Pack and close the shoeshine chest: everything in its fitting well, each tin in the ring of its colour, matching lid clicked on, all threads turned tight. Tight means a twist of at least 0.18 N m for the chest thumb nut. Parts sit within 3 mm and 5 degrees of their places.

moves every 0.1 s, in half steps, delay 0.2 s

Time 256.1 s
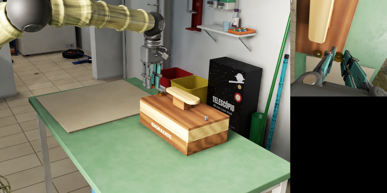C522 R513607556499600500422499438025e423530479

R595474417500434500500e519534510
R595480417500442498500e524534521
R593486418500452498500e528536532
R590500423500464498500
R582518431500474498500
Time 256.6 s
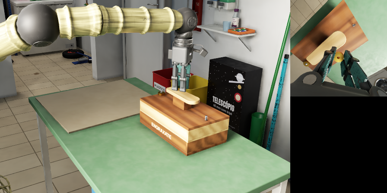C522 R539601531499600500468500405025e430540483

R559540453500482498500
R535554473500490498500
R516548490
R504532501
R499514504
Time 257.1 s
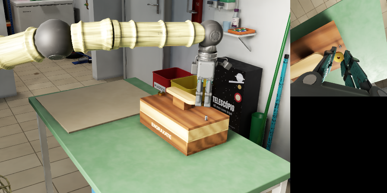C522 R552612518499600500482500402025e436551491

hold
hold
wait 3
R497498503
hold
hold
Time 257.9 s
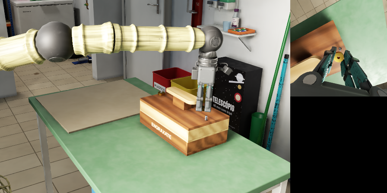C522 R552614519499600500482500402025e436552490

hold
R508504500
R516512496
R514518497
R510518498
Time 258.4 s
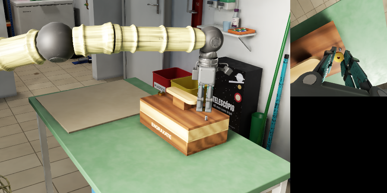C522 R554615518499600500482500402025e437553493

R504512499500500498500
R500508500
R498506500
R498506500
hold
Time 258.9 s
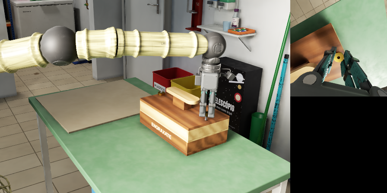C522 R555619518500600500482500402025e438556493

hold
hold
R499504502
R499508502
R499510502
R499508502500506500500
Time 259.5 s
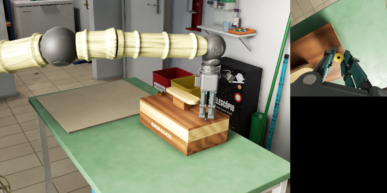C522 R555621518500600500482500402025e438556493

R499504502500542500500e499506496
R499502502500582498500e501490506
R499502502500600498500
R499502502498604500500
R499502502498604500500
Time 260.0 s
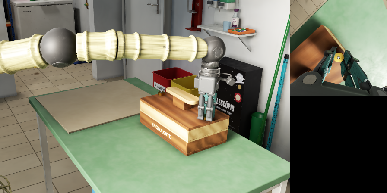C522 R555622518500600500436500423025e438555494

R499502502498604500500
R499502502498604500500
R499502502498604500500
R499502502498604500500e502494508
R499502502498604500500
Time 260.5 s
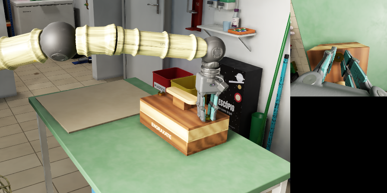C522 R555622518500600501401500510025e438552497

R499502502498604500500
R499502502498604500500
R500502502496602501500e499496515
R500502502496604501500
R499502502498604499500
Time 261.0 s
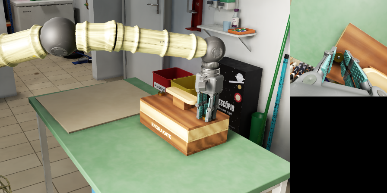C522 R555622518500600501445500583025e438549499

R499502502498602499500
R500502502498604500500e499496513
R500502502498604500500
R500502502498602500500
R500502502498602500500
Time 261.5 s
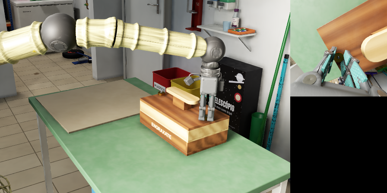C522 R555622518500600501539499592025e437547502

R499502502496602501500e499494515
R499502502496606501500
R500502502498608500500
R500502502498608500500
R500500502498600500500
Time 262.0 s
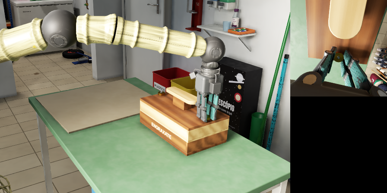C522 R555622518500600500598500518025e437544506

R500500502498564500500
hold
hold
hold
R500502502500500500513
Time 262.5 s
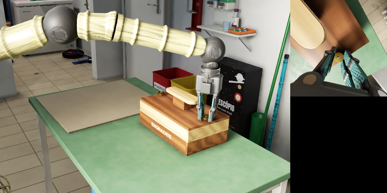C522 R555622518500600500592500461025e437543509

hold
R498500500
hold
R498496500500476500500e500504492
R500498502500434500500
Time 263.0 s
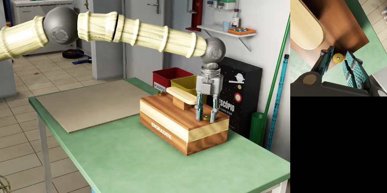C522 R555623518500600500592500461038e437543509

R500500500500406500500
R498498500500398500500
R498496500500396502500e499514480
R499498502502396501500
R500502500502396500500
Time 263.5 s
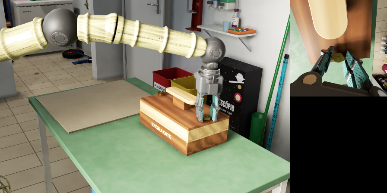C522 R555622518500600500592500540038e437545505

R498498500500398500500
R499494502500398500500
R499496504502398501500
R498500500502398501500
R500500498500396500500e500512484
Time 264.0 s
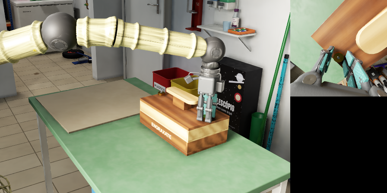C522 R555622518500600500527500596038e437548502

R498498500500398500500
R499498502502396500500
R499498504502396500500
R498498500500398500500
R498498500500398502500
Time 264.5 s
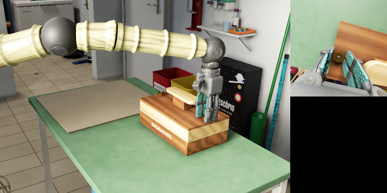C522 R555622518500600500435500576038e437550498

R500498500500396502500e504518491
R500500502502396500500
R498500500502396500500
R499498502500396500500
R499496502500396500500
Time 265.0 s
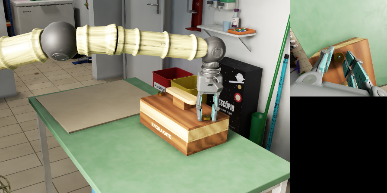C522 R555623518500600500402500479038e438553496

R498498500502398501500
R498498499502398501500e502514489
R500498500500420500500
R500500502500462500500
hold
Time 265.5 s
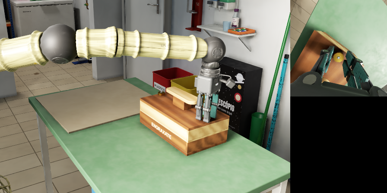C522 R555622518500600500452500412038e438555494

R499498502
R499498502500500500480
hold
hold
R499498502
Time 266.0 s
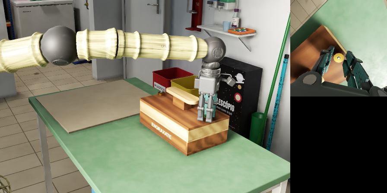C522 R555622518500600500461500408025e438555494

hold
hold
R499498502500544498490
R499498502500588498500
R499498502498602500500
R499498502498604500500e499496506
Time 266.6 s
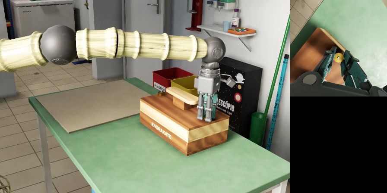C522 R555622518500600500427500432025e438554494

R499498502498602499500
R499498502498602500500
R499498502498604500500
R499498502498602499500
R499498502498602499500e499492506
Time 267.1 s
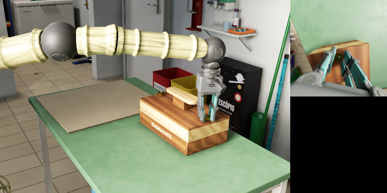C522 R555622518500600500403500523025e438552497

R499498502498604499500
R499498502498604499500
R499498502498602499500
R499498502498602499500
R499498502498604499500e500492508
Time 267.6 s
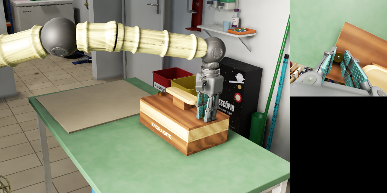C522 R555623518500600500456500590025e438549499

R499498502498604499500
R499498502498602500500
R499498502498602500500
R499498502498604500500
R498498500496604501500e501496512
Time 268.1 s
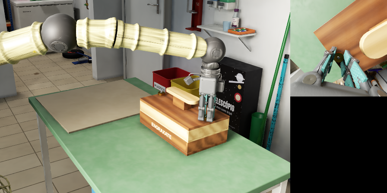C522 R555623518500600501557499582025e437547502

R498498500496604501500
R498498500498604500500
R499498502498606500500
R499498502498606500500
R499498502498606500500
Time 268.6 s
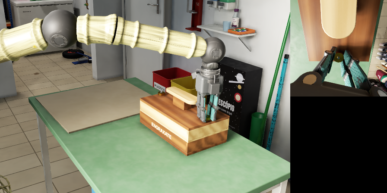C522 R555623518500600501600500496025e437544506

R498498500498600500500e500494516
R498498500498564500500
hold
hold
R499498502498500500500
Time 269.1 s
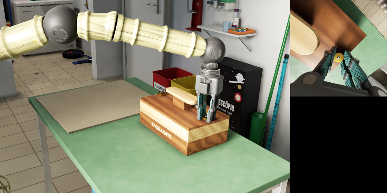C522 R555623518500600501581500442025e437543509

hold
R499498502498500500513
hold
hold
hold
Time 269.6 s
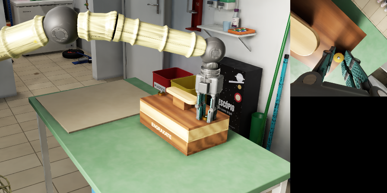C522 R555623518500600500581500441038e437543510

R500498500500492500500
R500498500500454500500
R498498500502416500500
R498498500502398501500e499510478
R498498500500394502500
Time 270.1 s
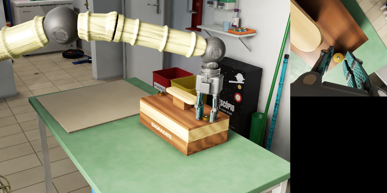C522 R555623518500600500596500471038e437544508

R498500500500394500500
R499500502502394500500
R499496502502394500500
R500498500500394500500e502514481
R500498500500394502500
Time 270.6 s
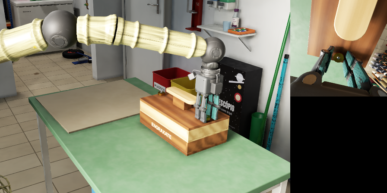C522 R555623518500600500575500566038e437546504

R498498500502394501500
R499498502502394500500
R498498500500394500500
R498500500500394500500
R500500502502396501500e499514486
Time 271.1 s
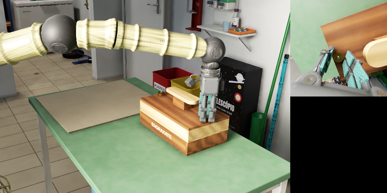C522 R555622518500600500485500599038e437548500

R499498502502396501500
R498498500500394500500
R498498500500394500500
R499498502502394500500
R500498502502398500500e501512487
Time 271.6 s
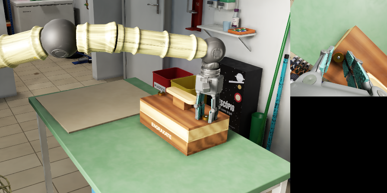C522 R555623518500600500405500531038e438551497

R500498500500398500500
R498500500500400500500
R499498502500398502500
R498498500500398502500
R499498502502400500500e503512487
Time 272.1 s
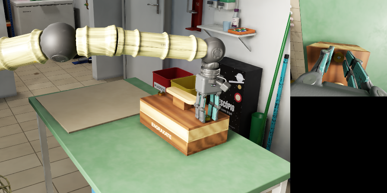C522 R555623518500600500415500447038e438554496

R498498500502400500500
R500498500502400500500
R499500502500426500500
R499498502500466500500
hold
